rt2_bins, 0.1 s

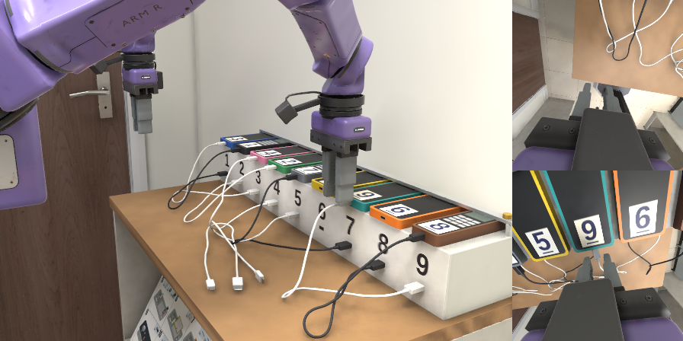R 552 -178 129, 1 0 -100, -4 -100 0, 23. L 371 273 172, 0 0 -100, 0 -100 0, 26. Base. Camera 73 -811 387, 45 85 -27, 88 -47 0

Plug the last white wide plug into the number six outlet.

0 119 129 129 128 127 108 193 128 128 128 128 128 128 185 128 128 128
